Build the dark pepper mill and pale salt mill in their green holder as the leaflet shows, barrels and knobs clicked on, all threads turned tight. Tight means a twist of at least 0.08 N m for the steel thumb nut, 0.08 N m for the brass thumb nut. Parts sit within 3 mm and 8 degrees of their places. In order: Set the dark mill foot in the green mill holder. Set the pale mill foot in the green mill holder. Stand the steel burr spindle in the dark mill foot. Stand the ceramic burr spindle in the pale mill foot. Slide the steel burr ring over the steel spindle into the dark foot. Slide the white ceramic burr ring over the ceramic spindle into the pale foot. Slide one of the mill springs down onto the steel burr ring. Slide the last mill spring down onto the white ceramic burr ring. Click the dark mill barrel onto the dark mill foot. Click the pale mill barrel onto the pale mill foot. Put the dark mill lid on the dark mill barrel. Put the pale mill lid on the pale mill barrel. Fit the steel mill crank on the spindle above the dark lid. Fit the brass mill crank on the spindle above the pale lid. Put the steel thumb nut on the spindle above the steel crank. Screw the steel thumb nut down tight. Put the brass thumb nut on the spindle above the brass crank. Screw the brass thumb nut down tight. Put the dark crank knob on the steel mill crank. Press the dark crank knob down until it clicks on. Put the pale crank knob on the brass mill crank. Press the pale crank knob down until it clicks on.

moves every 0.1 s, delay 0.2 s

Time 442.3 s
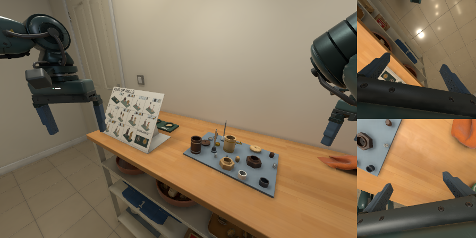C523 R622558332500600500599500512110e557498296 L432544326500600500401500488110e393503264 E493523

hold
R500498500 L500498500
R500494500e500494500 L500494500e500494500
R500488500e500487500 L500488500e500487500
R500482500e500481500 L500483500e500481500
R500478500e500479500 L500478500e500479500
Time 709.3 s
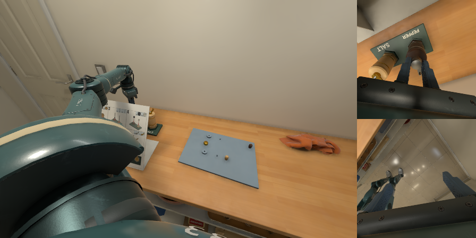C537 R657552188500600500568500427110e588492219 L430609417501600500457500590024e428550342 E547537

L500505500499556500500
L500505500499556500500
L500505500500556500500
L500505500500556500500
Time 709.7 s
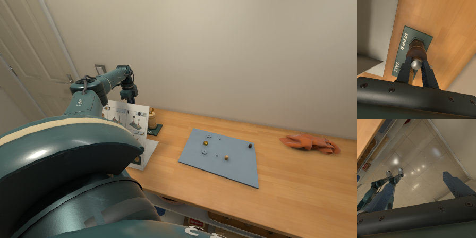C537 R657552188500600500568500427110e588493220 L430609417501600500525500597024e429550343 E547537

L500505500499556500500
L500505500499556500500e501497501
L500505500499556500500
L499505501500556500500
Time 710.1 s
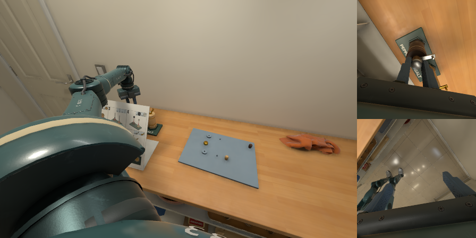C537 R657552188500600500568500427110e588493220 L430609417501600500587499549024e428550342 E547537

L499505501500556500500
L500505501500556500500
L500504500500556500500
L500504500499557500500
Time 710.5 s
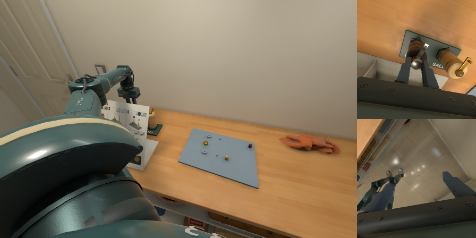C537 R657552188500600500568500427110e588493220 L430609417501600500596499472024e428549342 E547537

L500505501499556500500
L500504501500556500500
L500504500500556500500
L499504500499556500500
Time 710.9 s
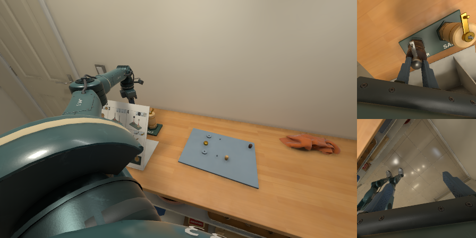C537 R657552188500600500568500427110e588493220 L430609417501600500538500407024e428549342 E547537

L500504500499556500500
L500504500500556500500
L500504500500556500500
L499504500499556500500
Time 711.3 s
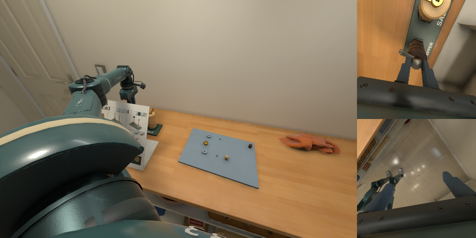C537 R657552188500600500568500427110e588493220 L430609417501600500469501405024e428550342 E547537

L500504501499553500500
L500504501500534500500
L500504500500514500500
hold
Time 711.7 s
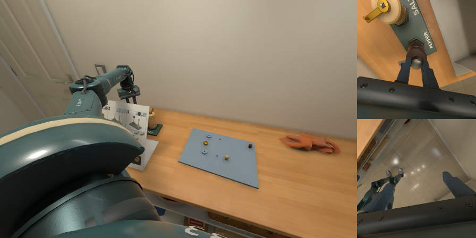C537 R657552188500600500568500427110e588493220 L430609417502600500413501451024e428550342 E547537

hold
L500504500499483500510
L500503500499466500507
L500502500500458500500
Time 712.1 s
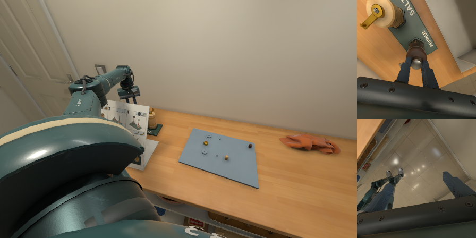C537 R657552188500600500568500427110e588493220 L430609417502600500411502454024e428550342 E547537

L500499500500457500500
L500497500500457500500
L501498501500458500500
L500499500500458501500
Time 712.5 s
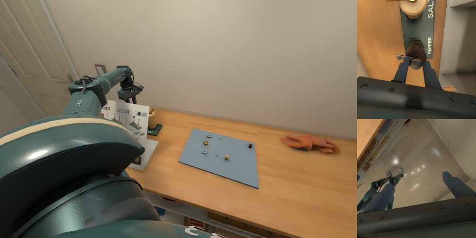C537 R657552188500600500568500427110e588492219 L430609417502600500453501411031e428550342 E547537

L499499500500457501500
L499498500500457500500
L500498500500457500500
L500498500500457500500
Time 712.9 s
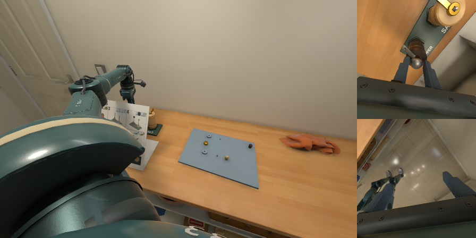C537 R657552188500600500568500427110e588492219 L430609417501600500522500402031e428550342 E547537

L500498500500458500500e499496500
L500498500500458500500
L500498500500457500500
L500499500500457500500
